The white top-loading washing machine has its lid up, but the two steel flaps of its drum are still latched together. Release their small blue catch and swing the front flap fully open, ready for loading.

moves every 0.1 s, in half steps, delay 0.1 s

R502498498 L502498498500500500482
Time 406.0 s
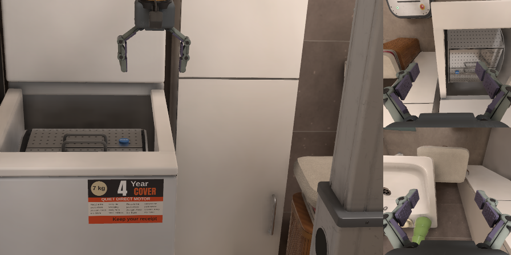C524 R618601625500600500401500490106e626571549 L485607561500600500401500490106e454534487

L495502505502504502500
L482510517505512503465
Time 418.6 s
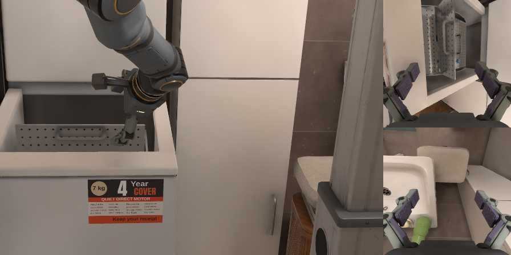C524 R618601625500600500401500490106e626571549 L467628548454566559493431572105e474540453

hold
hold
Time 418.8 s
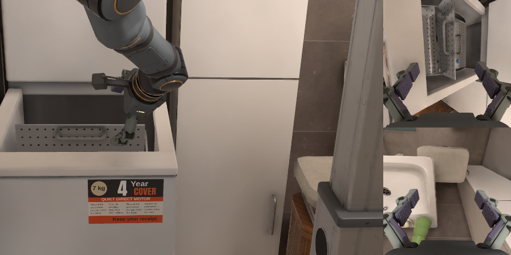C524 R618601625500600500401500490106e626571549 L467628548454566559493431572105e474540453

hold
hold
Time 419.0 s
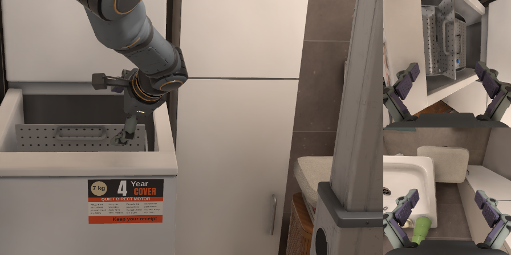C524 R618601625500600500401500490106e626571549 L467628548454566559493431572105e474540453

hold
hold
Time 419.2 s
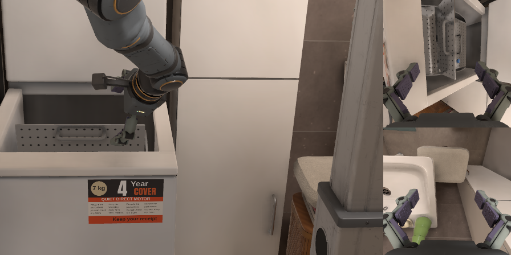C524 R618601625500600500401500490106e626571549 L467628548454566559493431572105e474540453

done
